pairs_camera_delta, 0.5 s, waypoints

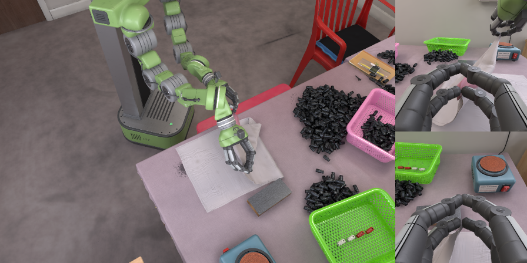R 160 121 980, 40 91 8, -87 41 -27, 0, tips 18 -3 146, 18 6 148, -18 7 144, -18 -8 144. L 141 -92 1179, 55 75 -38, -84 46 -30, 0, tips 18 3 146, 18 -6 147, -18 -7 144, -18 8 144. Camera 1087, 0 -55 -84

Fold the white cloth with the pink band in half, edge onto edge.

R: position x=-62 y=+79 z=+49 rotation rx=+4.7 ry=+0.4 rz=+5.7 thumb thumb_x=+0 thumb_y=+33 thumb_z=-24 index index_x=+0 index_y=-48 index_z=-41 middle middle_x=+0 middle_y=-39 middle_z=-30 ring ring_x=+0 ring_y=+40 ring_z=-31 | L: position x=-51 y=+53 z=+19 rotation rx=+1.8 ry=+1.6 rz=+4.7 thumb thumb_x=+0 thumb_y=-34 thumb_z=-25 index index_x=+0 index_y=+47 index_z=-40 middle middle_x=+0 middle_y=+40 middle_z=-31 ring ring_x=+0 ring_y=-40 ring_z=-30
